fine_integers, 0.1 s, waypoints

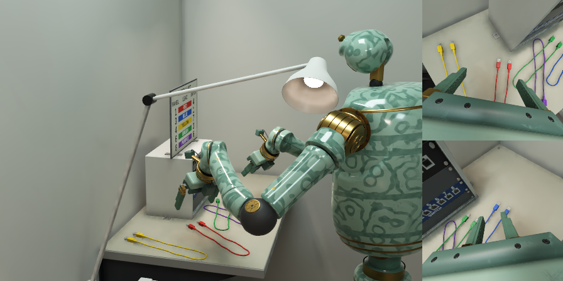R 560 -80 928, 69 -9 -72, -11 -99 1, 36. L 500 312 936, 48 -17 -86, -35 -94 -1, 110. Base. Camera -507 1544 1534, 59 -77 -24, -79 -61 0
56045,-7979,92790,28591,-1530,11585,3559,50001,31152,93633,29031,-5325,8053,11000,0,0,0

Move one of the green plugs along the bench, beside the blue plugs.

56205,-6005,92062,28333,-3024,11019,2659,50040,31219,93574,29002,-5265,8119,11000,15,12,-9
